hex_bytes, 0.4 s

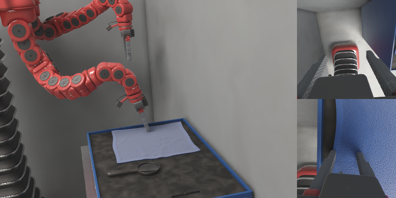R -54 620 1548, 25 97 5, 18 0 -98, 42. L -130 354 1843, 0 100 0, 22 0 -98, 80. Camera 638, -2 30 95, 100 7 0

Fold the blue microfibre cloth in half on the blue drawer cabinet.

7F67FE81F8008008007957FD7F67FF800800800000
